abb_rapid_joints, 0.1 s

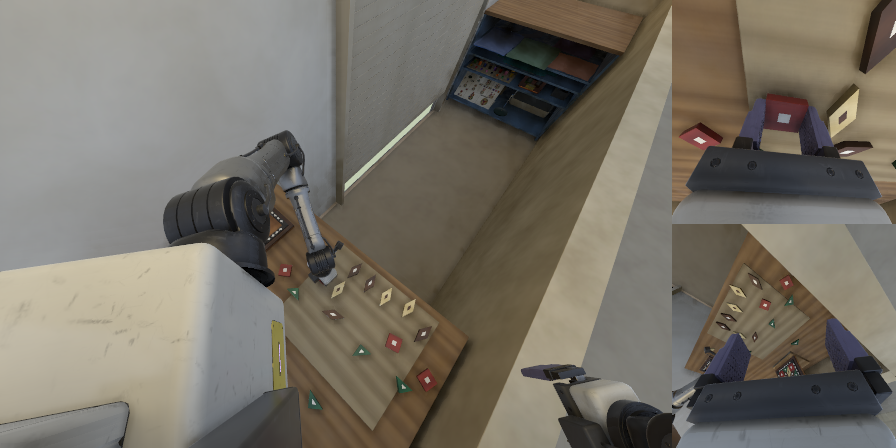R joints 84 29 -79 107 88 -99 78, 480 -81 1244, 0 0 -100, 0 -100 0, 94. L joints 15 63 -86 123 21 -63 -67, 160 285 854, 0 0 -100, 57 -82 0, 43. Torso joints 537. Base. Camera 170 63 1667, 8 46 -88, 99 -16 0
T_ROB_R: MoveAbsJ [84.3,28.9,-79.2,107.4,87.6,-99.1,77.9], vmax, fine, tool0;
T_ROB_R: g_MoveTo 94.0;
T_ROB_L: MoveAbsJ [14.8,62.7,-86.1,123.3,20.5,-62.8,-67.2], vmax, fine, tool0;
T_ROB_L: g_MoveTo 43.2;
Set_torso [537.3];
Set_base [0.0,0.0,0.0];

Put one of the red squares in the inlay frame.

T_ROB_L: MoveAbsJ [14.4,65.8,-86.0,126.3,20.3,-62.7,-67.0], vmax, fine, tool0;
T_ROB_L: g_MoveTo 33.2;
Set_base [0.1,-0.3,0.0];
